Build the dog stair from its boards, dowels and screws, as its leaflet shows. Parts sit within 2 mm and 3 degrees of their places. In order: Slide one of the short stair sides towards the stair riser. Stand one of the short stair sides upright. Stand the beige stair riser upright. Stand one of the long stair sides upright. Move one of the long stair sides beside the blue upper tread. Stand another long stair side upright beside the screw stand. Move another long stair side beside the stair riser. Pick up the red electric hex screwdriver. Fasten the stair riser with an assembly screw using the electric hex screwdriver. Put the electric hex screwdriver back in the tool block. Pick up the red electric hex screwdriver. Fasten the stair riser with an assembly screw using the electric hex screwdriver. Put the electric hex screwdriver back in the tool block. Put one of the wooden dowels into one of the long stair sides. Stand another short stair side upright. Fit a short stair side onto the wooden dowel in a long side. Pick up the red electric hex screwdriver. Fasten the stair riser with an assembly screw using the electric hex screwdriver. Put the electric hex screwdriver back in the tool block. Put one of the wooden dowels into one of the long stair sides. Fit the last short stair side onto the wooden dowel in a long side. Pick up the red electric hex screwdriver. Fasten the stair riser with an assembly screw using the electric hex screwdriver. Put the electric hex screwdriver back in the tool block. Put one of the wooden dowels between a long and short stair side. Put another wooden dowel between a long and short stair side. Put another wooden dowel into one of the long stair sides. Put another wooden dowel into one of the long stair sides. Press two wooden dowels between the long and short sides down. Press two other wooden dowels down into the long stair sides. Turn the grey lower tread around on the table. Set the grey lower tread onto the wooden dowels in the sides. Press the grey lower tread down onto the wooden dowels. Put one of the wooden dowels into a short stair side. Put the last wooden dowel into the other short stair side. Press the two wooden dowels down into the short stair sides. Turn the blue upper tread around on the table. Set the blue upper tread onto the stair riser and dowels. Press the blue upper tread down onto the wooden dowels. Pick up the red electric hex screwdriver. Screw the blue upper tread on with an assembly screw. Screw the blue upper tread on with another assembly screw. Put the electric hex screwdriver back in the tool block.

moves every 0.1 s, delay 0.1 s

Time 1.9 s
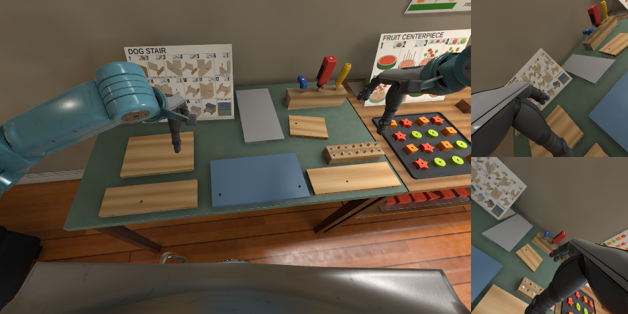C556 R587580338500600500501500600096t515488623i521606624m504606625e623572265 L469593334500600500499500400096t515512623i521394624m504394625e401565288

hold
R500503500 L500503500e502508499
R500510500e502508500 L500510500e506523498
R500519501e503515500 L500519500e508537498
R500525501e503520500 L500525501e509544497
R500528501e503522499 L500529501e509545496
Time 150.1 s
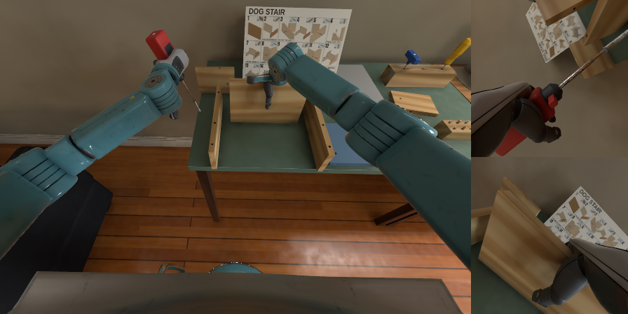C556 R533614391500600500504500600058t515510624i521583625m504584625e568561303 L451577390434525571433524430000t510476625i520461607m506468588e415576289

R501509499
R501511499
hold
hold
Ri500497500m500497500
Ri500495500m500495500
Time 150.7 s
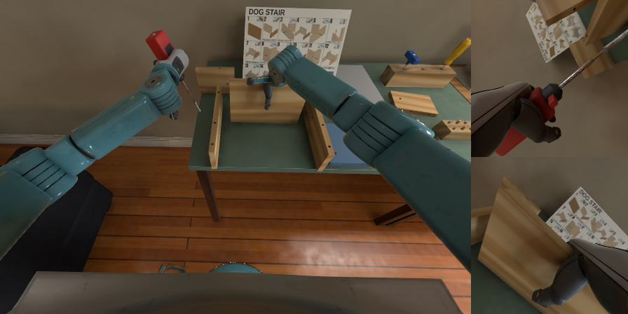C556 R533614392499600501503499600058t515510624i521582625m504583625e567561303 L451577391434525571433524430000t510476625i520461607m506468588e415576289

Ri500495500m500495500
Ri500495500m500495500
Ri500495500m500495500
Ri500495500m500495500
Ri500495500m500495500
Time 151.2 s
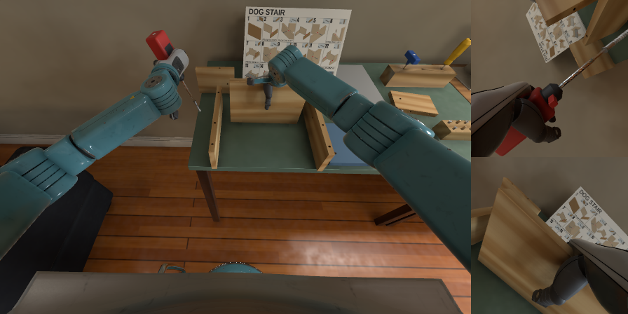C556 R533614392499600501503499600049t515510624i521574625m504575625e567561303 L451577391434525571433524430000t510476625i520461607m506468588e415576289

Ri500495500m500495500
Ri500495500m500495500
Ri500495500m500495500
Ri500495500m500495500
Ri500495500m500495500
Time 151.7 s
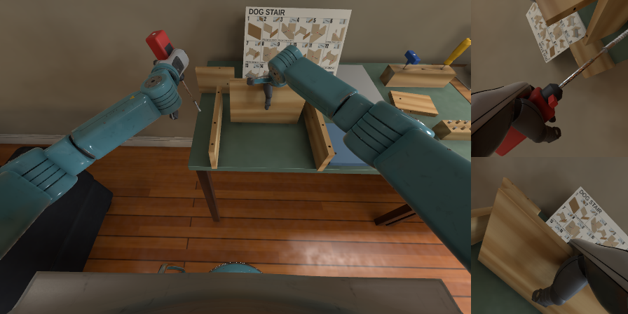C556 R533614392499600501503499600042t515510624i521567625m504568625e567561303 L451577391434525571433524430000t510476625i520461607m506468588e415576289

Ri500495500m500495500
Ri500495500m500495500
Ri500495500m500495500
Ri500495500m500495500
Ri500495500m500495500
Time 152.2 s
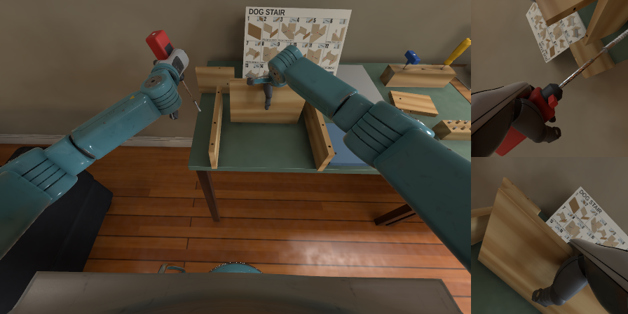C556 R533614392499600501503499600035t515510624i521560625m504560626e567561303 L451577391434525571433524430000t510476625i520461607m506468588e415576289

Ri500495500m500494500
Ri500495500m500494500
Ri500494500m500494500
Rt501516498i500493497m500497498
Rt502535493i499483491m501493495
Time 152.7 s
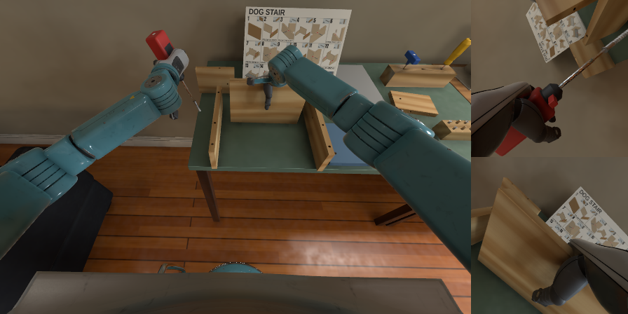C556 R533614392499600501503499600027t515511624i521553626m504552626e567561303 L451577391434525571433524430000t510476625i520461607m506468588e415576289

Rt504548483i498475483m501487491
Rt504539484i499472481m501485490
Rt505542482i500469482m501481490
hold
Rt504542481i497469481
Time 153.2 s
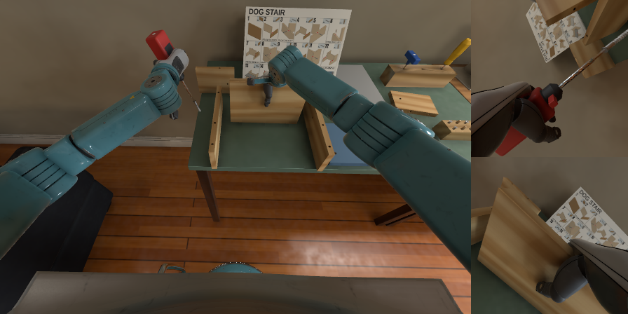C556 R533614392500600502503498600011t516524624i521550625m504550625e567561303 L451577390434525571433524430000t510476625i520461607m506468588e415576289

Ri497469480
hold
hold
R501505492498500500500
R500499487499500500500
R500493484
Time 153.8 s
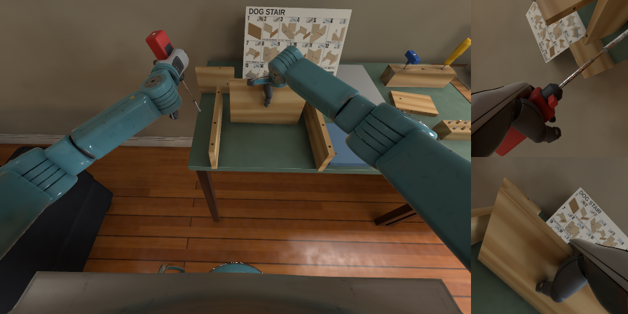C556 R533614390500600502503498600011t516524624i521549625m504550625e569562302 L451577390434525571433524430000t510476625i520461607m506468588e415576288

R500486484500499500500
R499480485501499500500
R497480486501499500500
R491485490
R485491495
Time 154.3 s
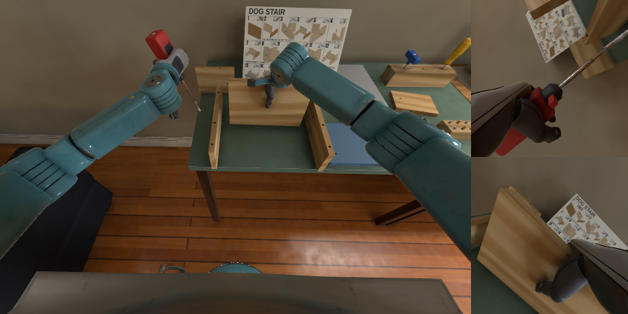C556 R532608382500600503502497600011t516523624i521549625m504549625e578564300 L451577390434525571433524430000t510476625i520461607m506468588e415576288

R482496498500500500500
R485498499
R492499499
hold
hold
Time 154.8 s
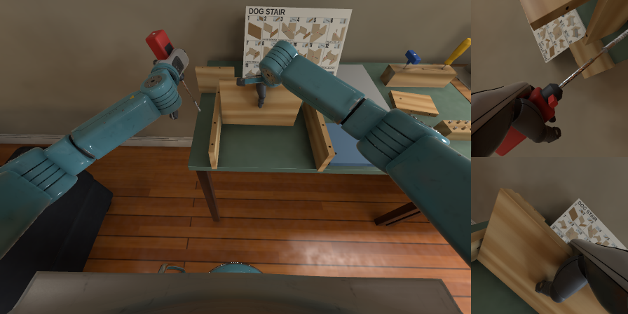C556 R526607382500600503502497600011t516523624i521549625m504549625e574564301 L451577390434525571433524430000t510476625i520461607m506468588e415576288

R498499500
R496499500500499501500t502543481i497470481
R495498500500498501500e499496501
R496498499e499496501
Re499497501
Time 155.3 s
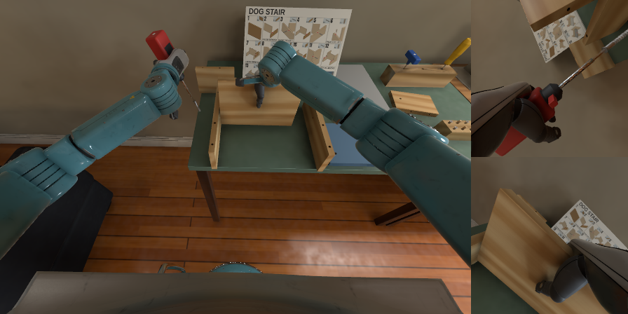C556 R524607382499600503500497600011t516523624i521549625m504549625e574564301 L451578390434525571433524430000t510476625i520461607m506468588e415576288

hold
hold
hold
L502505499500500496500
L504512499499499492500
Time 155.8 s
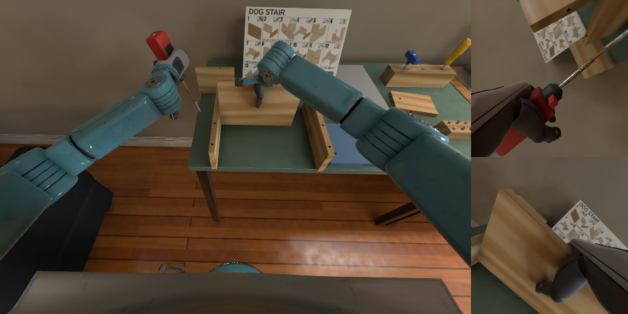C556 R524607382499600503500497600011t516523624i521549625m504549625e574563301 L451579390435526571434525430000t510476625i520461607m506468588e415577288

L505515499499499490500
L505514499499499490500
L505513498499500491500
L504510498499500493500
L502505499500500496500
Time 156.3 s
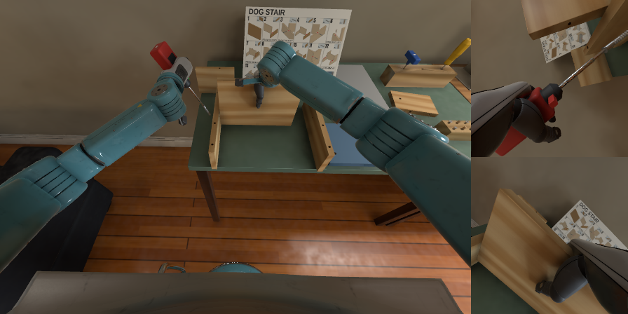C556 R524607382499600503500497600011t516523624i521549625m504549625e574563301 L454586390439537570439534429000t510476625i520461607m506468588e418581286

hold
hold
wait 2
Rt501543480m501483488 L500499499
hold
L500499498
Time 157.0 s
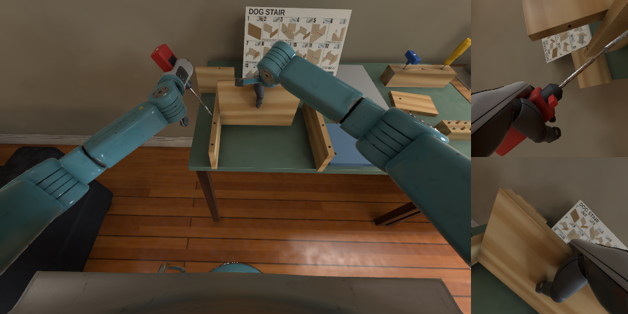C556 R524607382499600503500497600011t516523624i521549625m504549625e574563301 L454587390439538570439535429000t510476625i520461607m506468588e418581286

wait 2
L500499500
hold
L499500500499499498500
L496503499498497496500
L492507498496495493500
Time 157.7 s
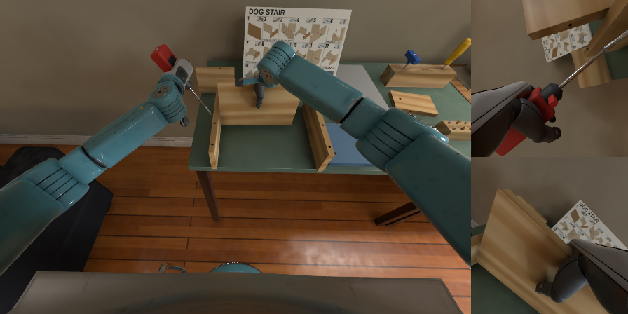C556 R524607382499600503500497600011t515523624i521549625m505549625e574563301 L453587390439539569441536428000t510476625i520461607m506468588e418581286

L489510498495493490500
L488512498495493489500
L488514497494493488500e500502500
L489515497493492489500e500501500
R500498500 L490514497493493489500
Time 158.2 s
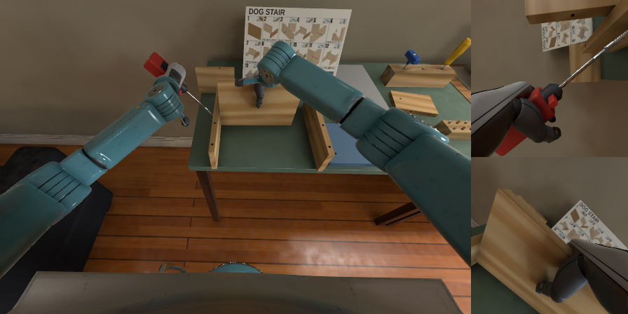C556 R524607382499600503500497600011t515523624i521549625m505549625e574563301 L447595388440557556458538417000t510476625i520461607m506468588e419583285

L492513497493493489500
Ri497471482 L492513497493494490500
L493513497493494490500
L494514497492493490500
L494515497491493490500
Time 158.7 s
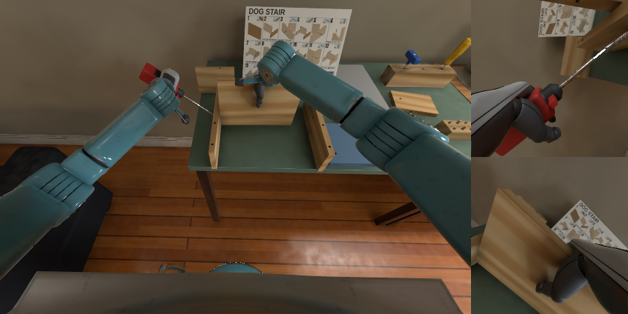C556 R524607382499600503500497600011t515523624i521549625m505549625e574563301 L443603386446572543474534410000t510476625i520461607m506468588e420583285

L493516496489493490500
L492517496488492489500
L494518496488492488500
L495519495487493488500
L495519495487493489500
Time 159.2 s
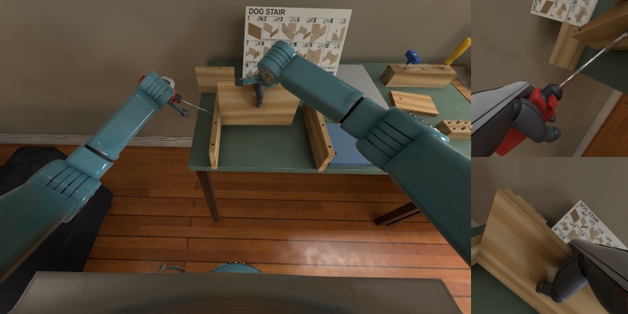C556 R524607382499600503500497600011t515523624i521549625m505549625e574563301 L440613384457588520492519402000t510476625i520461607m506468588e423583287

L496514496490495491500
L499506498495498495500
hold
hold
hold
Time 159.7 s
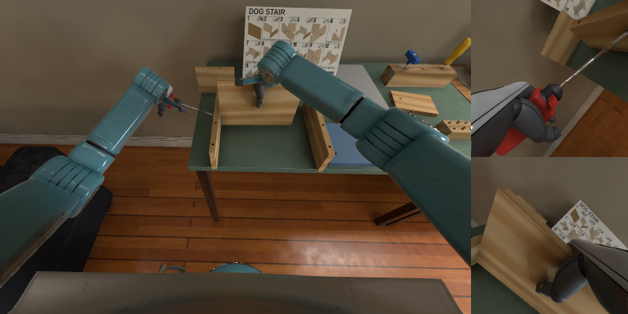C556 R524607382499600503500497600011t515523624i521549625m505549625e574563301 L439618382466594508499508400000t510476625i520461607m506468588e425582288

L500500499
L500502499499500498500
L500504499498499497500
L500504499498499497500
L501504499498500497500
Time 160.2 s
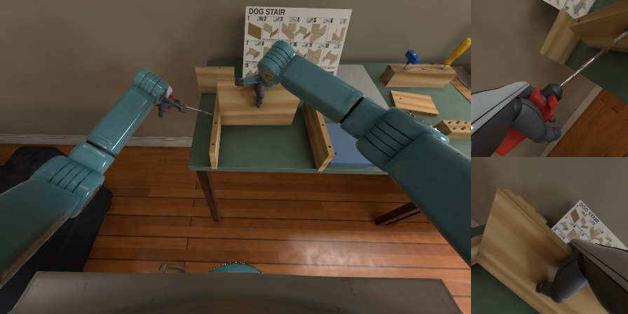C556 R524607382499600503500497600011t515523624i521549625m505549625e574563301 L439620382468595506500506400000t510476625i520461607m506468588e425582288

L501504498498500497500
L501504499498499496500
L501505499498499496500
L501504499498500497500
L501504499498500497500
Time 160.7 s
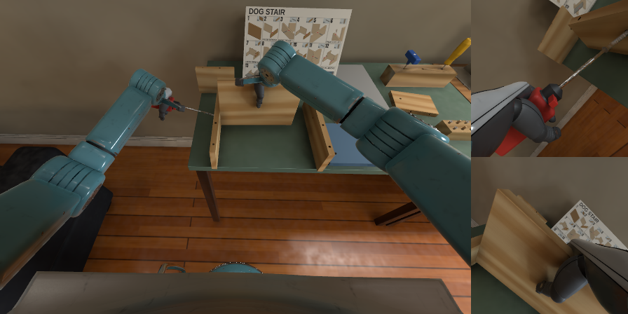C556 R524607382499600503500497600011t515523624i521549625m505549625e574563301 L440623381475597502501502400000t510476625i520461607m506468588e426582288

L501504499498500497500
L501504499498500497500
L501504499498499497500
L501505499498499497500
L501504499498500497500
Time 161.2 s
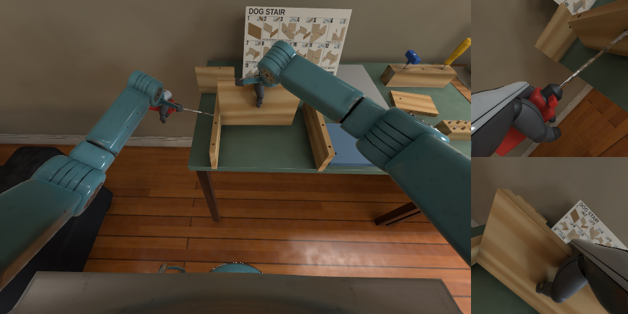C556 R524607382499600503500497600011t515523624i521549625m505549625e574563301 L440626381480598498502498400000t510476625i520461607m506468588e426582289

L501504499497500497500
L501504499498500496500
L501504499498500496500
L501505498498499497500
L501504499498499497500
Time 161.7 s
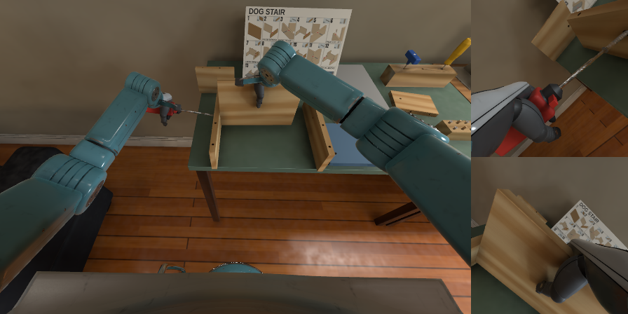C556 R524607382499600503500497600011t515523624i521549625m505549625e574563301 L440629380487599494502494400000t510476625i520461607m506468588e427582289

L502505499498500497500
L502504499498500497500
L501504499498500497500
L501504499498500497500
L501504499498500497500
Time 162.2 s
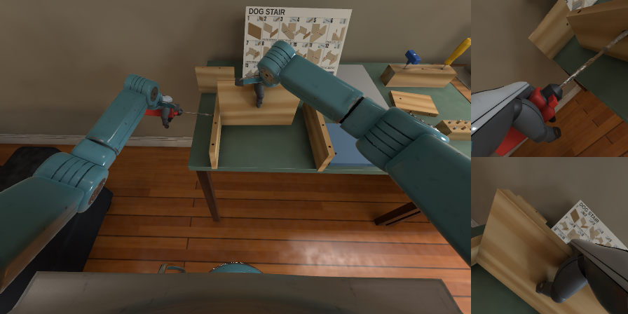C556 R524607382499600503500497600011t515523624i521549625m505549625e574563301 L441632380492599490502490401000t510476625i520461607m506468588e428581290

L501504499498500497500
L501504499498500497500
L501504499498500497500
L501504499498500497500
L501504499498500497500
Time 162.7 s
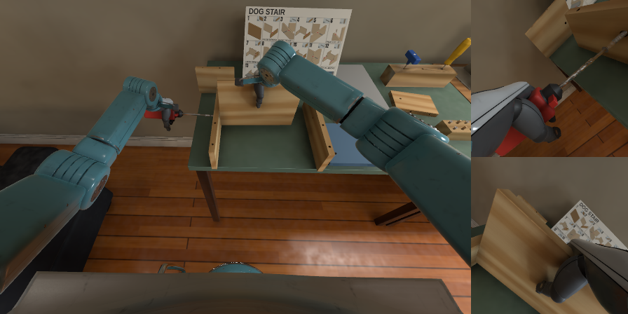C556 R524607382499600503500497600011t515523624i521549625m505549625e574563301 L442635379498599486502486401000t510476625i520461607m506468588e429580291

L501504499498499496500
L501504499498499496500
L500503499
L501501499499500499500
hold
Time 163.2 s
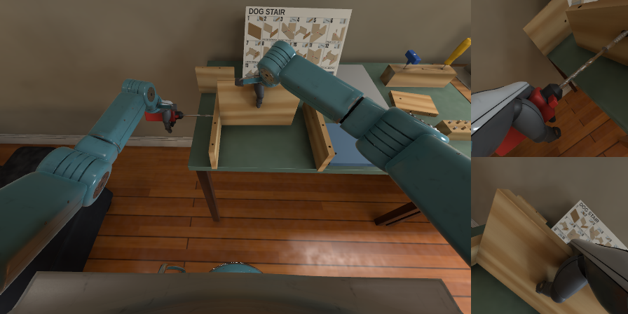C556 R524607382499600503500497600011t515523624i521549625m505549625e574563301 L442637379504598482502482402000t510476625i520461607m506468588e430579292

Ri497472482 L500498500
hold
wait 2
R500498500
R500498501
R500498502
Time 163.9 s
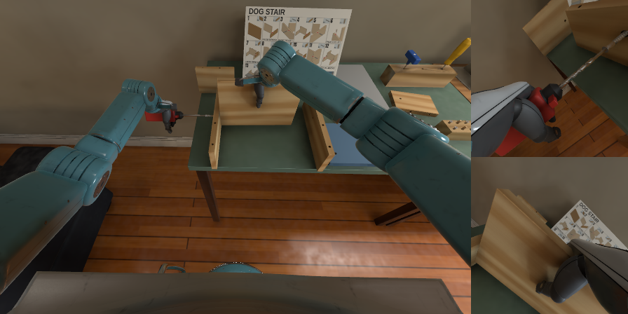C556 R524607382499600503500497600011t515523624i521549625m505549625e574563301 L443637379504598482502482402000t510476625i520461607m506468588e430579292

R500498502
hold
hold
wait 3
L502499500
L504499500
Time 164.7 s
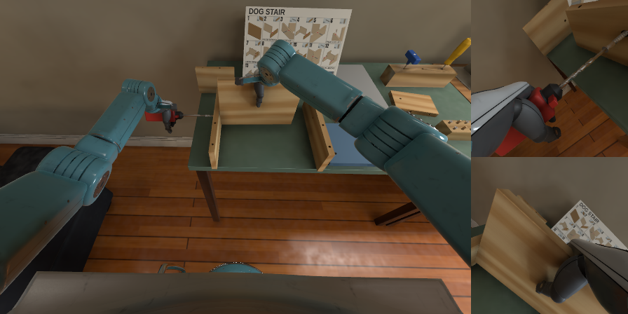C556 R524607383499600503500497600011t515523624i521549625m505549625e573563301 L443637379504598482502482402000t510476625i520461607m506468588e430579292

L505498500
L505498500
L504499499
Rt502544480i497473483m501482488 L504499499
L505499499
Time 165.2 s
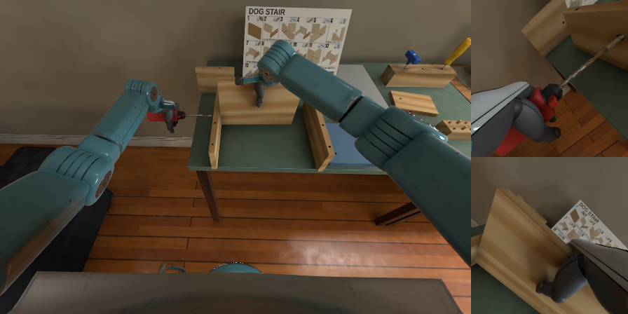C556 R524607383499600503500497600011t515523624i521549625m505549625e573563301 L445637379504598482502482402000t510476625i520461607m506468588e431579292

L505498500
hold
hold
L503499500
hold
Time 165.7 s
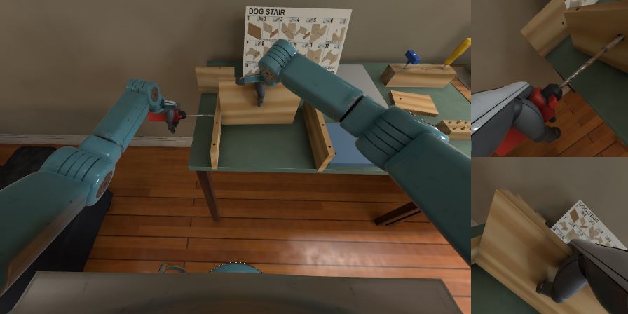C556 R525607383499600503500497600011t514523624i521549625m504549625e573563301 L446637379505598482502482402000t510476625i520461607m506468588e431579292

hold
hold
R497499499
hold
L503497500
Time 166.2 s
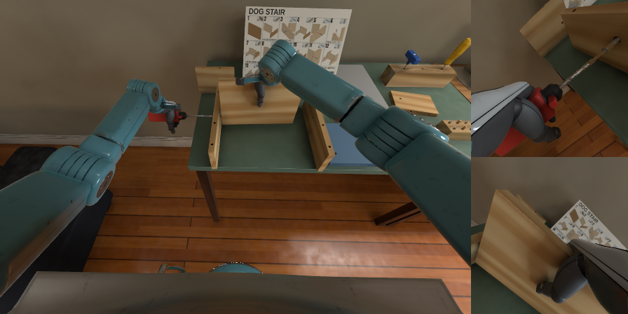C556 R525607383500600504500496600011t514523624i521549625m504549625e573563301 L446638378504598481502481402000t510476625i520461607m506468588e432579293

L504497500
L505498501
L505498501
hold
L505497500
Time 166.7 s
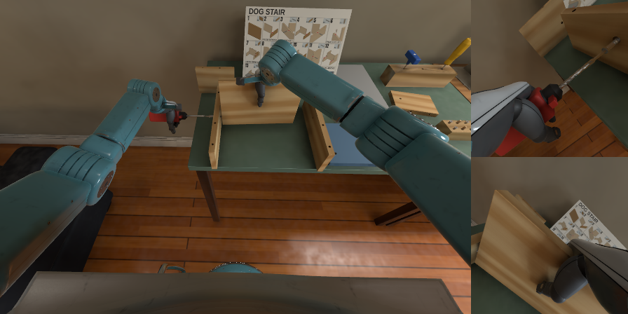C556 R525607383500600504500496600011t514523624i521549625m504549625e573563301 L446638378504598481502481402000t510476625i520461607m506468588e432579293

hold
L505498501
hold
Rt505544480 L505497501
L506497501
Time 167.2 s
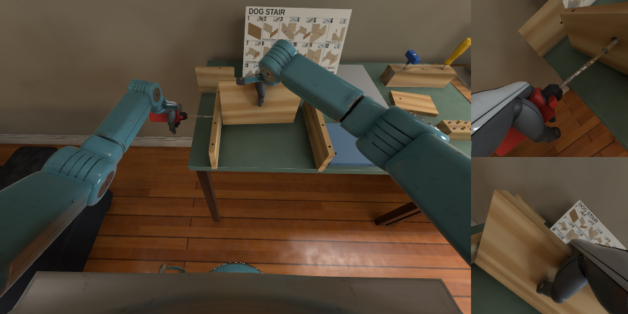C556 R525607383500600504500496600011t514523624i521549625m504550625e574563301 L447638378504598481502481402000t510476625i520461607m506468588e432579293

hold
hold
hold
hold
L506497501
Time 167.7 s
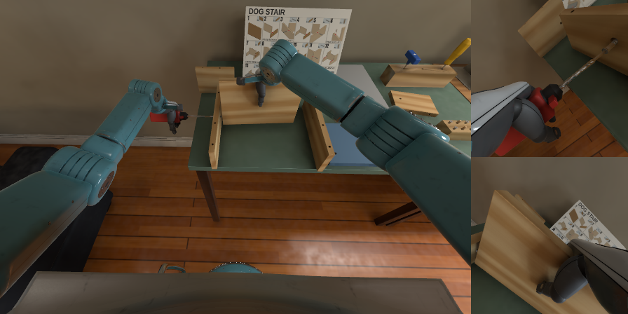C556 R525606383500600504500496600011t514523624i521549625m504549625e574563301 L447638378504598481502481402000t509476625i520461607m506468588e432579293

hold
hold
R495500498
L506497502
L507496502
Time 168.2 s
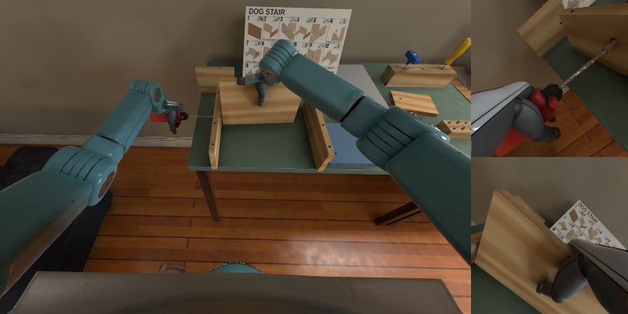C556 R525606383500600504500496600011t514523624i521549625m504550625e574563301 L447638378504598481502481402000t509476625i520461607m506468588e432579293

L507496501t512479498
L507497501t515480498
Lt516480498
Lt511479497
L507497502t507478497
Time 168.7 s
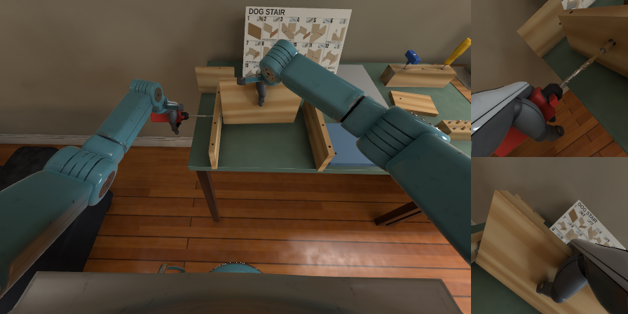C556 R525606383500600504501496600011t514523624i521549625m504550625e574563301 L448638378504598481502481402000t517478626i520461607m506468588e432579293

Lt503478497
hold
hold
hold
hold
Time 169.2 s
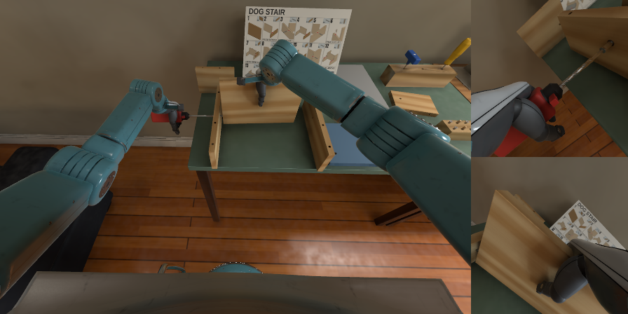C556 R525606383500600505501495600011t514523624i521549625m504550625e574563301 L448638378505598481502480402000t517478625i520461607m506468588e433579293

L506497502
hold
L506497502
Rt506544480i497473484 L506497501
L506497501
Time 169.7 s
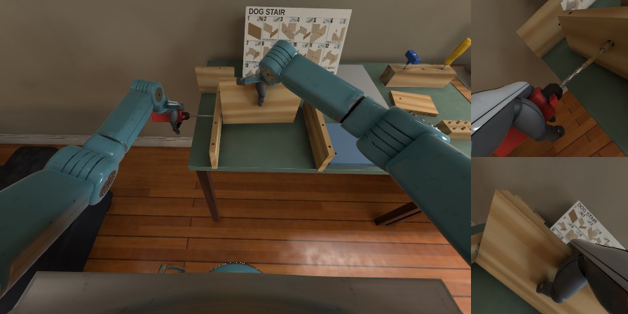C556 R525606383500600505501495600011t514523624i521549625m504550625e574563301 L448638378505598480502480402000t517478625i520461607m506468588e433579293

R494500498 L506497502
R493500498 L506497502
L506497502
R493501498
R493501498 L507497502
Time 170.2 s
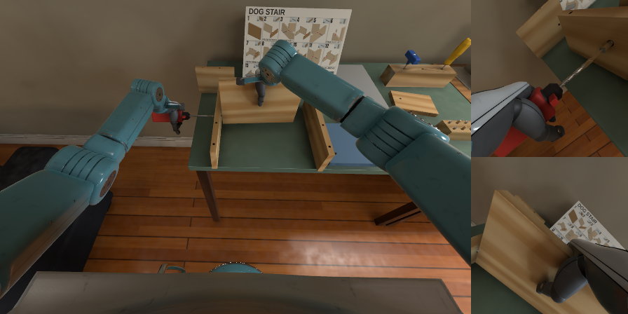C556 R525606383500600505500495600011t514523624i521549625m504550625e574563301 L449638378505598480502480402000t517478625i520461607m506468588e433579293

hold
hold
hold
hold
hold
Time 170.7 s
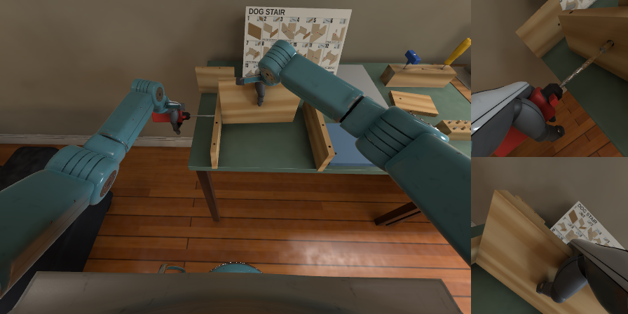C556 R525606383500600505500495600011t514523624i521549625m504550625e574563301 L449638378505598480502480402000t517478625i520461607m506468588e433579293

hold
hold
L507497502
hold
hold
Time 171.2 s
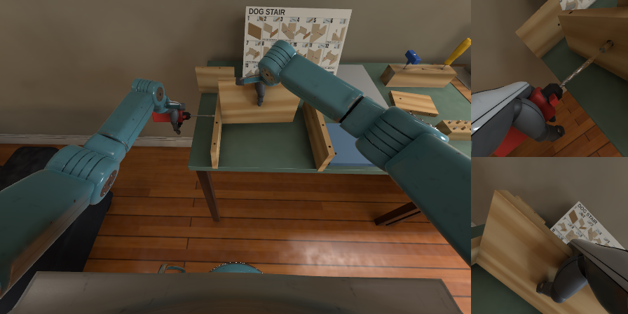C556 R525606383500600505500495600011t514523624i521549625m504550625e574563301 L449638378505598480502480402000t517478625i520461607m506468588e433579293

hold
hold
hold
L506498502
hold
